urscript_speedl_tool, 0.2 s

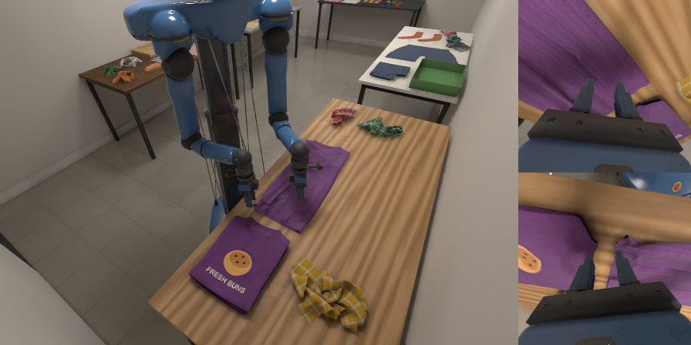R -70 896 770, 9 98 -16, 26 13 96, 39. L 152 897 808, 5 99 -14, -2 -14 -99, 38. Base. Camera 1798, -3 68 73, 100 4 0

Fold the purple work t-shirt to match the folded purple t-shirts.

speedl(in_tool([-0.031, 0.048, 0.044, -0.08, 0.05, 0.31]), a=5) # right
rq_move(150) # right
speedl(in_tool([-0.019, 0.109, 0.059, 0.12, -0.07, 0.56]), a=5) # left
rq_move(151) # left
set_base([0.000, 0.000, 0.00])
